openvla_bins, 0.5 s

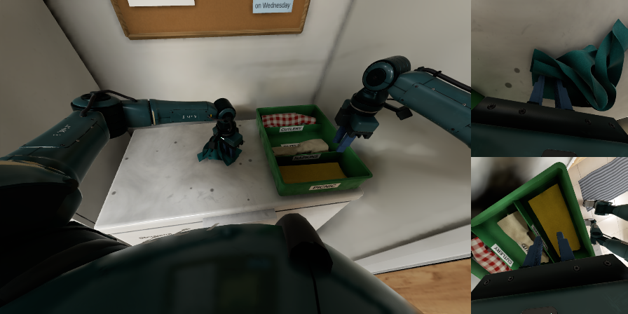R 322 -41 506, 1 66 76, -14 75 -65, 30. L -22 -19 672, 7 59 80, -73 -52 45, 20. Base. Camera 510, 0 -66 -75

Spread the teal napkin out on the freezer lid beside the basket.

128 128 128 128 128 128 69 138 148 110 124 131 139 46 128 128 128
